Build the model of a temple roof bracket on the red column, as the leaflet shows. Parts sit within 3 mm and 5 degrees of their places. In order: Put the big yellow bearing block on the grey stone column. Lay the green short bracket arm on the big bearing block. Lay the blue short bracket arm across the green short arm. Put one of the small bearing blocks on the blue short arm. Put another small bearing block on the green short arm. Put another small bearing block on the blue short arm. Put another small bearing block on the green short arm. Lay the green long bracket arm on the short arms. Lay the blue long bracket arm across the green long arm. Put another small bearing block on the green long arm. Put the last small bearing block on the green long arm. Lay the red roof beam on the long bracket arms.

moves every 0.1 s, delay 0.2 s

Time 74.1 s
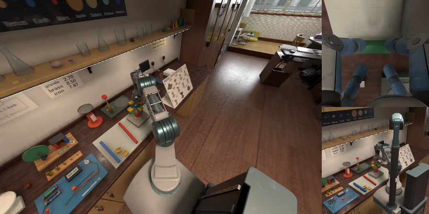C546 R447673437500600500401500489051t500465657i535500658m500535658r465500658e475585374

R500519500t500505500i495500500m500494500r505500500
R500513500
R500508500t500505500i495500500m500494500r505500500
Rt500505500i495500500m500494500r505500500
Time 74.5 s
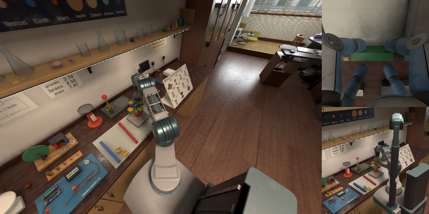C546 R447681436500600500401500489046t500468657i533500658m500532658r467500658e474589376

Rt500505500i495500500m500494500r505500500
Rt500505500i495500500m500494500r505500500
Rt500505500i495500500m500499500r505500500
Rt500504498i493500497m500492497r507500497
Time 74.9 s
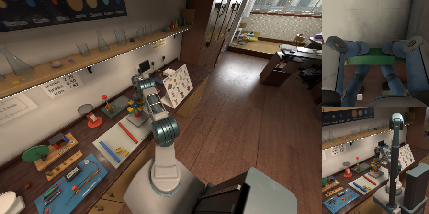C546 R447682437500600500401500489032t500474658i527500658m500525658r474500658e474589376

Rt500514493i478500489m500476488r522500489
R500499500t500523487i465500478m500463477r535500478
R500491503t500525486i462500475m500461473r538500475
R500482507t500524486
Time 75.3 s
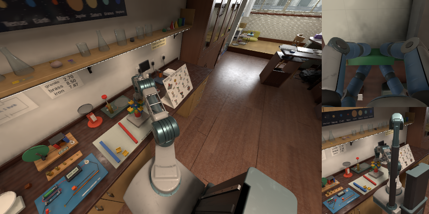C546 R447682437500600500401500489027t500477656i524500657m500522657r477500657e474589376

R500472512r536500476
R500464516
R501457516
R502454514
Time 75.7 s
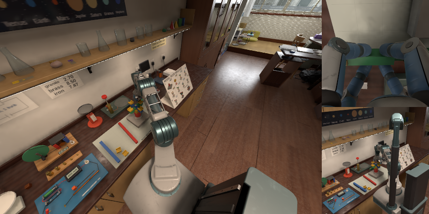C546 R447671441500600500401500489026t500477656i523500657m500522657r477500656e474589376

R502452508
R502452500
R503452490
R504454482e498465484
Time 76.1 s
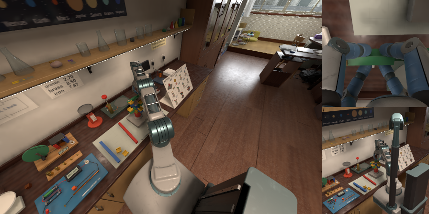C546 R448650445500600501401500489026t500477656i523500657m500522657r477500656e472588377

R505460472499500499500e502454474
R504466464e508451467
R505473457e512453461
R506480454
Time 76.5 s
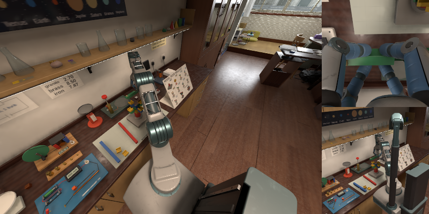C546 R450633434501600500401501489026t500477656i523500657m500522657r477500656e474570366

R505488452
R505496452
R503508457
R502517465
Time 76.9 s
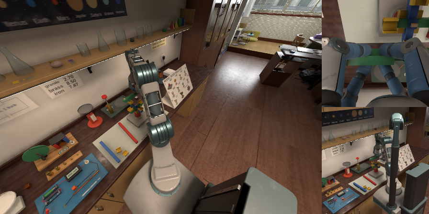C546 R452627414501600501401501489026t500477656i523500657m500522657r477500656e481554348

R501521479
R501519492
R500512498
hold
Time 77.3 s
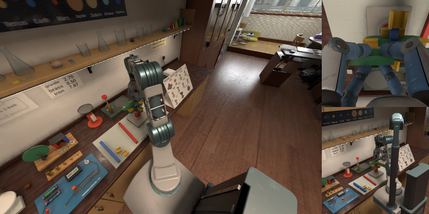C546 R452635404501600500401501489026t500477656i523500657m500522657r477500656e483551342

hold
hold
hold
R500502500499500501500
R501504500
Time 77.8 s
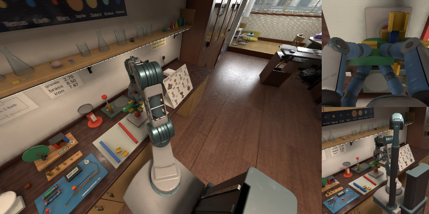C546 R452636404501600500401501489026t500477656i523500657m500522657r477500656e483551342

R501505501
R501505500
R500505500
R500504500
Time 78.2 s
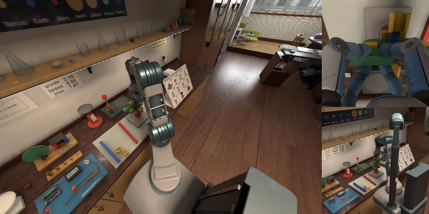C546 R452638404500600499401500489026t500477656i523500657m500522657r477500656e483552343

R500504500
R500505500
hold
hold
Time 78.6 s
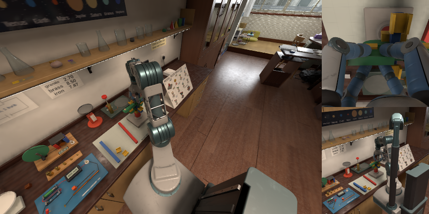C546 R453640404500600499401500489026t500477656i523500657m500522657r477500656e483552343

hold
hold
Rt500512495i480500490m500479489r520500490
R500499500t500501500i501500500m500501500r499500500
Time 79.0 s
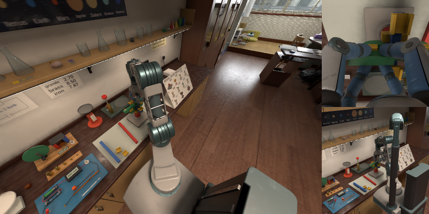C546 R453640404500600499401500489026t500477656i523500657m500522657r477500656e483552343

Rt500498500i502500500m500502500r498500500
Rt500496500i504500500m500504500r496500500
R500499500t500492500i507500500m500508500r493500500
R500496500t500497500i502500500m500503500r498500500
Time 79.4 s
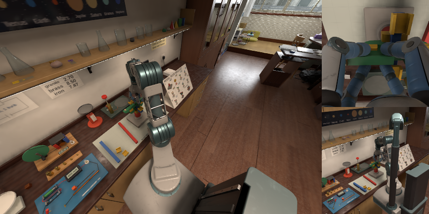C546 R453640404500600499401500489033t500474657i526500657m500526658r474500657e483552343

R500487500t500494500i507500500m500507500r493500500
R499479499t500496501i505500500
R495471494500502500500t500496501
R489469486500506500500
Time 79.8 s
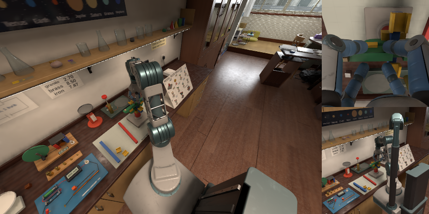C546 R452635404500600499401500489047t500467657i533500657m500533658r467500657e483551342

R480477473500511500500
R472490462500516500500
R469499459499518500500
R470503460499519500500
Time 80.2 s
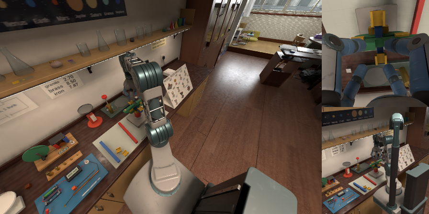C546 R444625393500600500400500505050t500466658i535500657m500535658r465500657e482548333

R473505463499519500500
R474506465500518500500
R476507467500518500500
R476508468499519500500
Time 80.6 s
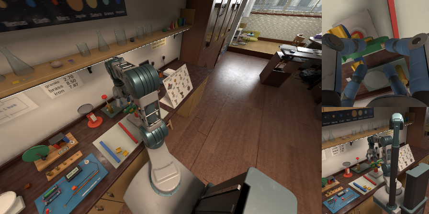C546 R432627377500600500405500533050t500466658i535500657m500535658r465500657e478547324

R477509469499519500500
R477511469500519500500
R477512469500519500500
R477512470499519500500
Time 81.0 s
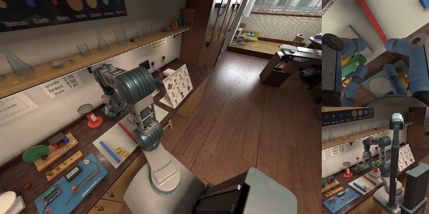C546 R422632363500600500419500558050t500466658i535500657m500535658r465500657e474547317

R478513471499518500500
R479515470500518500500
R478518470500519501500
R478520470500519501500
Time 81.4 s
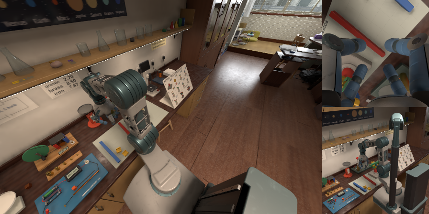C546 R412637350500600500438501578050t500466658i535500657m500535658r465500657e468547313

R479523471500519500500
R479527471500519500500
R479534473500518500500
R482539475500518501500
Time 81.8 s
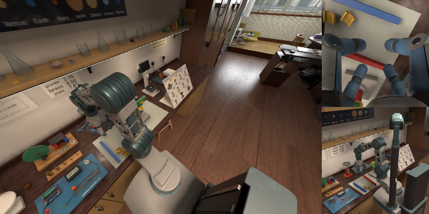C546 R402648338500600500463500593050t500466658i535500657m500535658r465500657e458547309

R487541482500516501500
R493540489500513501500
R497534496500507501500
R499525499
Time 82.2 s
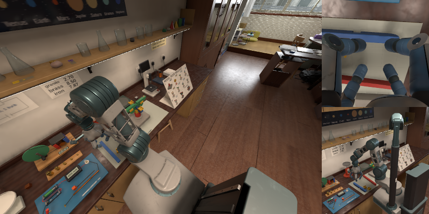C546 R396665330500600500486500599050t500466658i535500657m500535658r465500657e444550309

R500513501
R501504501500500500500
hold
R500499500
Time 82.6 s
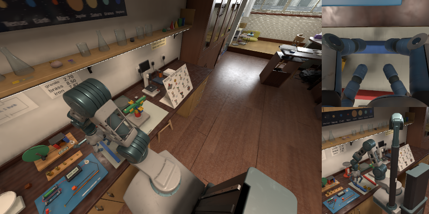C546 R396672329500600500488500599050t500466658i535500657m500535658r465500657e440552311

R499501500
R500508500
R501516500
R500520500500501501500
R500519500t500505500i496500500m500495500r504500500
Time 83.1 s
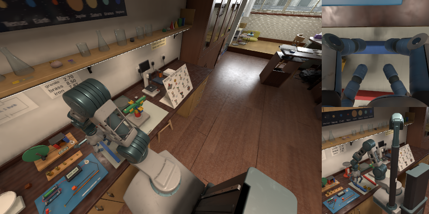C546 R396675329500600500488500599050t500466658i535500657m500535658r465500657e437554312

R500513500500500500500
R500507500t500505500i496500500m500495500
R500503500t500505500i496500500m500495500r504500500
Rt500505500i496500500m500495500r504500500
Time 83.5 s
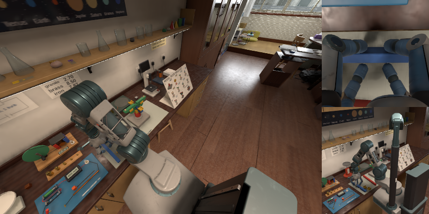C546 R396681329500600499489501599042t500470658i532500657m500531658r468500657e433556314

Rt500505500i496500500m500495500r504500500
Rt500503500i496500500m500495500r504500500
Rt500500499i496500501m500500499r504500501
Rt500502499i499500500m500498499r499500500
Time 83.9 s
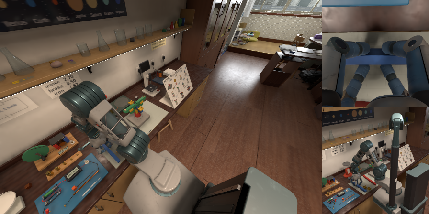C546 R396682329500600500489500599032t500475658i527500657m500526658r472500657e433557314

R500498500t500512495i486500493m500483492r514500493
R500490500t500521489i471500483m500469483r529500483
R500479500t500527485i462500475m500460474r538500475
R501467501t500525486i465500477
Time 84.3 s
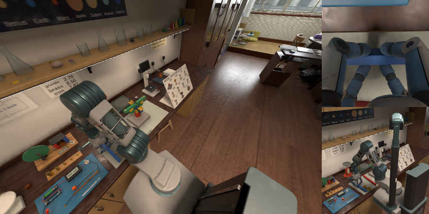C546 R396680329500600500489500599026t500478656i523500656m500523657r475500656e434556313

R502459503i467500478
R504454509501500499500t500523487m500462475r536500477
R507452515502500498500
R511454521e530492499
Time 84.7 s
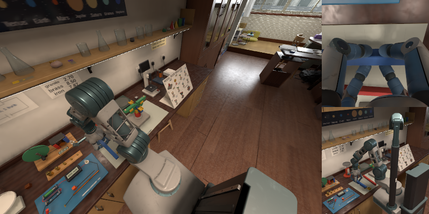C546 R397664331500600500489500599025t500480656i522500655m500523657r476500656e446550309

R514457527501500498500e527495504
R517462533502500498500
R519466536502500497500
R520470539502501497500
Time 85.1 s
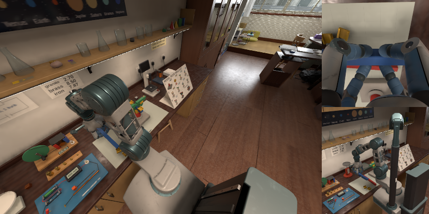C546 R403645342501600503489497599024t500480655i521500655m500523657r476500656e458547309

R521474541502501498500
R522477543502500498500i468501479m499461474r536501476
R523480544502500498500
R524483545502500498500
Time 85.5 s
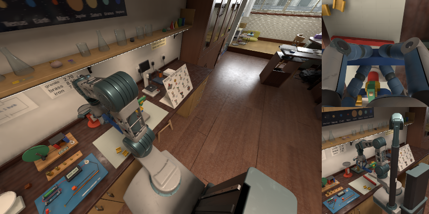C546 R412633359504600506489495599024t500481655i521500655m500523657r476500656e463547313

R524486546502501498500
R524488546t500521488i468501479m499462474r536501476
R524491547500500500500i468501480m499462474r536501476
R525495547i468502479m499462474r536502476
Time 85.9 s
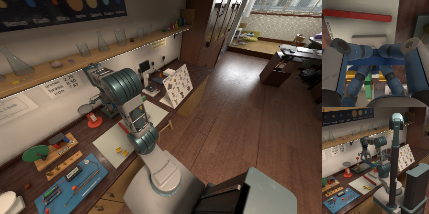C546 R423626379506600508490493599023t500481655i521500655m500523657r476500656e465548321

R525498547i468502479m499462474r536502476
R522504542501500500500i468502479m499461474r536502476
R518510535503501499500i468502479m499461474r536502476
R510516520504500497500i468502479m498461473r536502476
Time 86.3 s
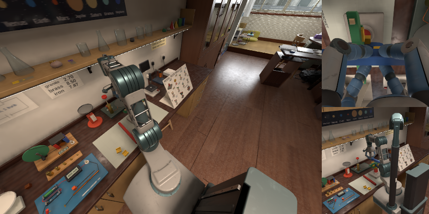C546 R433626398506600507489494599024t500480655i522500655m500523657r476500656e466551333

R503518506505500496500i468502479m498461473r536502476
R499512499i468502480m498461474r536502476
Ri468502480m498461474r536502476
Rt500521488i468502479m498461473r536502475
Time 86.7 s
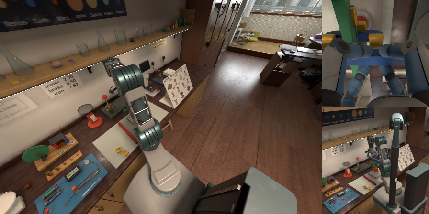C546 R436632404510599512489489599024t500480655i521500655m500523657r476500656e464552336

R500500500i468502479m498461473r536502475
Ri468503479m498461473r537502475
R500502500500500499500i468503480m498461473r537502475
R500504499i468503480m498461473r537503475
R500506499500499499500i468503480m498461473r537503475
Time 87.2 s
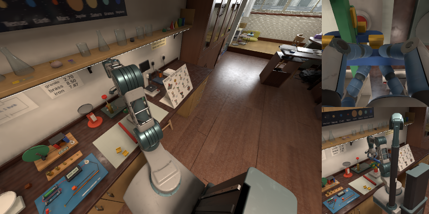C546 R436632404510599512489489599025t500480655i521500655m500523657r476500656e464552336

R500506500501499499500t500521489i468503480m498461473r537503475
R500506500501500499500i468503480m498461473r537503475
R499505499501500499500i469503480m498461473r537503475
R500505499501500499500i469503480m498461473r537503475
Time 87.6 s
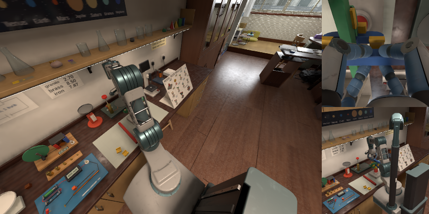C546 R436635404511598513488488599025t500479656i521500655m500523657r476500656e463552336

R500505499i469503480m498461473r537503475
R499504499i469503481m498461473r537503475
R498502498i469503481m498461473r537503475
R499500499496500503500i469503481m498461473r537503475
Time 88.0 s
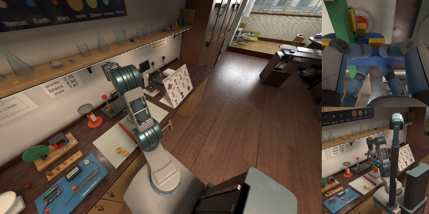C546 R436637403512598514488487598025t500479656i521500655m500523657r476500656e463552336

R501500501491500507500i469503481m498461473r537503475
R503501503490500508500i469503481m497461473r537503475
R504501504491500507500i469503480m497461472r537503474
R502502502494500504500t499521489i469503480m497461472r537503474
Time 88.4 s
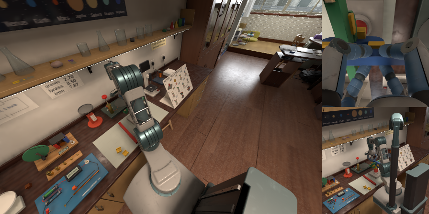C546 R435638403506600507489494599025t500479656i522500655m500523657r476500656e466553339

R502504501497500502500t499521489i469503480m497461472r537503474
R500505500t499521489i469503481m497461472r537503474
R500505500t499521489i469503481m497460472r537503474
R500504501i469503481m497460472r537503474
